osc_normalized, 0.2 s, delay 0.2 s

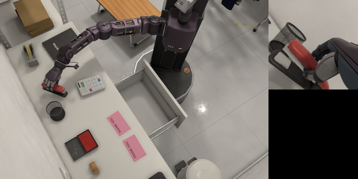R 596 -619 888, 47 -17 -87, 84 -20 50, 26, tips 14 19 104, 18 57 105, 3 58 105, -11 57 102, -24 54 92. Camera 1111 -136 2203, -42 -4 -91, -21 98 6

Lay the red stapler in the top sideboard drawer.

[-0.003, 0.005, 0.004, 0.000, 0.000, 0.000, 0.73, -0.004, 0.006, -0.004, 0.000, 0.000, 0.000, 0.000, 0.000, 0.000, 0.000, 0.000, 0.000, 0.000, 0.000, 0.000]
